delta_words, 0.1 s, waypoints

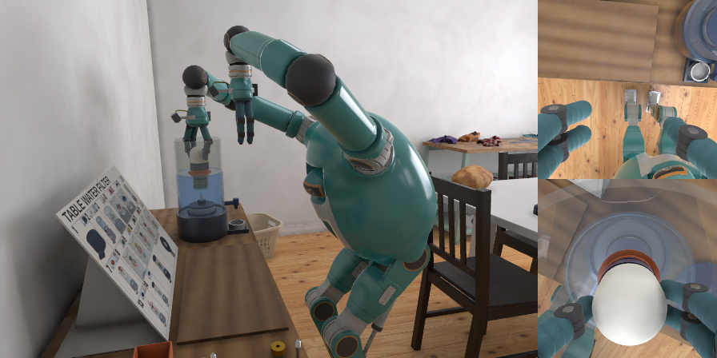R -224 169 1086, -1 100 0, -69 0 72, 49, tips 0 -33 145, 12 33 146, -12 33 146. L -69 96 907, 1 100 0, -21 0 98, 59, tips 0 39 145, 12 -37 146, -12 -38 146. Base. Camera 438, 0 23 97, 100 2 0

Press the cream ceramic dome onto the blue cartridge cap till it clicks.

R down 4 close 15t500527491i500478495m500480495 L right 0 tipaway 0 close 1t500499500i500500500m500500500 B500500500
